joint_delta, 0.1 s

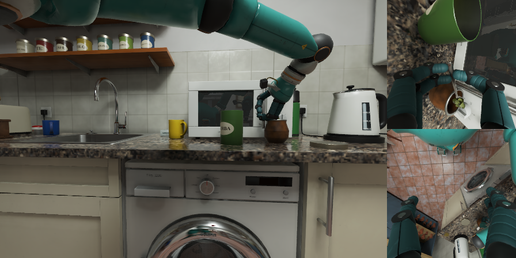R joints 169 41 -78 72 143 -115 -7, 304 16 390, 0 0 -100, 0 100 0, 126, tips 0 -75 146, 12 74 147, -12 74 147. L joints 137 42 -123 56 -90 90 93, 691 314 108, 19 69 -70, 43 58 69, 4, tips 0 11 129, 12 -14 130, -12 -7 130. Torso joints 397. Camera 157 69 82, 65 76 -5, 76 -65 0

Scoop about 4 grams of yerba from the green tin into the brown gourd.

R500501500500500500500500 L497453454509443528513497t500497498i500501500m500502499
